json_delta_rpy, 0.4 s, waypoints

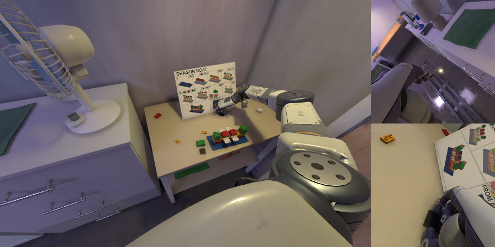R 539 -557 -3, 0 0 -100, 62 79 0, 15, tips 17 25 107, 17 67 108, 6 43 69, -9 40 61, -21 39 55. L 323 242 522, -5 4 -100, -45 -89 -2, 96, tips 15 12 123, 21 -106 124, 4 -106 125, -13 -107 122, -28 -104 102. Base. Head -29 48. Camera 118 -38 601, 58 -33 -74, -49 -87 0

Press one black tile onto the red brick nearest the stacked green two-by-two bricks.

{"right": {"position": {"x": -28.9, "y": 13.7, "z": 26.0}, "rotation": {"roll": -0.1, "pitch": 0.1, "yaw": -10.4}, "grip": 0.01, "thumb": {"thumb_x": 0.0, "thumb_y": 4.5, "thumb_z": -1.6}, "index": {"index_x": 1.0, "index_y": -7.2, "index_z": -2.0}, "middle": {"middle_x": 0.0, "middle_y": 0.0, "middle_z": -3.8}, "ring": {"ring_x": 0.0, "ring_y": 1.0, "ring_z": -3.8}, "little": {"little_x": -0.3, "little_y": 1.1, "little_z": -2.6}}, "left": {"position": {"x": 0.1, "y": -0.3, "z": 0.1}}, "head": {"pan": 0.1, "tilt": 0.0}}
